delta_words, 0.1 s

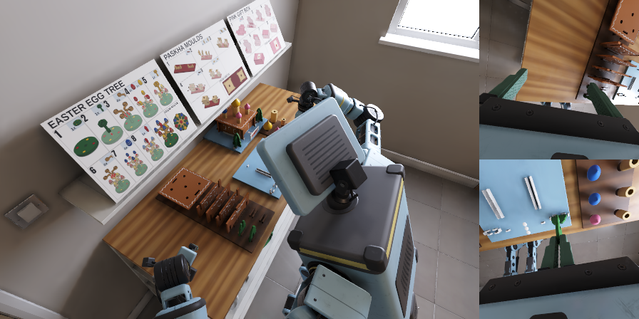R 288 819 953, -1 100 -1, 51 1 86, 5. L -184 819 293, -6 91 40, 44 -33 83, 110. Base. Camera 1858, -1 74 68, 100 1 0

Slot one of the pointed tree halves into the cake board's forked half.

R left 2 down 7 near 1 tipright 1 L right 0 B500500500
